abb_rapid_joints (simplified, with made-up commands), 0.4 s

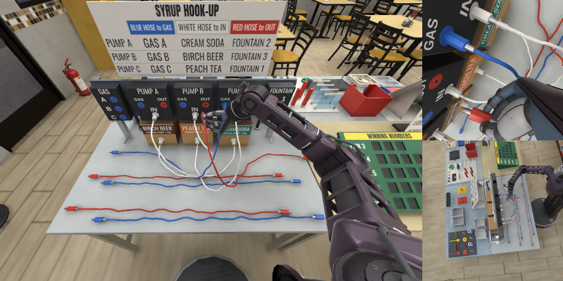R joints 56 41 -49 101 75 -70 162, 564 -61 278, 45 87 -22, -3 -23 -97, 10, tips 13 28 104, 20 52 105, 5 50 105, -9 36 47, -18 35 42. Torso joints 723. Base. Head -9 49. Camera 129 -14 661, 65 -10 -75, -15 -99 0
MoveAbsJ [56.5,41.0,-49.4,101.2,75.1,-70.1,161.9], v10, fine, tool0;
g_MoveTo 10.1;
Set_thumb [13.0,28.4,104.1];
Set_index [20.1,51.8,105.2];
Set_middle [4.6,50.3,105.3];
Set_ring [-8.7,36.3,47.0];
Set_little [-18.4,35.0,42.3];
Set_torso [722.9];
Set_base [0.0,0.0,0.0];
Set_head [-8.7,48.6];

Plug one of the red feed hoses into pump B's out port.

MoveAbsJ [59.3,35.5,-50.7,90.5,69.1,-70.3,165.4], v150, fine, tool0;
g_MoveTo 0.0;
Set_thumb [15.2,45.4,98.1];
Set_index [18.1,41.5,101.7];
Set_middle [4.5,42.5,101.8];
Set_ring [-8.9,35.7,46.6];
Set_little [-18.1,35.0,42.3];
Set_base [0.1,0.1,0.0];
Set_head [-8.7,48.5];
